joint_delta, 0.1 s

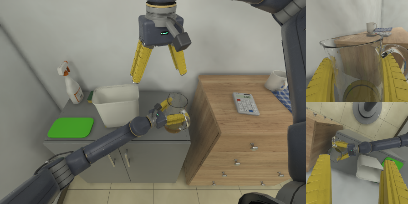R joints 113 34 -82 120 -105 121 -136, 429 -124 1249, 0 0 -100, -5 100 0, 110. L joints 42 9 -74 88 -79 5 -60, 542 -272 949, 27 -96 2, -96 -27 0, 99. Camera 99 -21 1487, 68 -18 -71, -25 -97 0

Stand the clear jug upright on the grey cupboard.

L508503490499501494508511
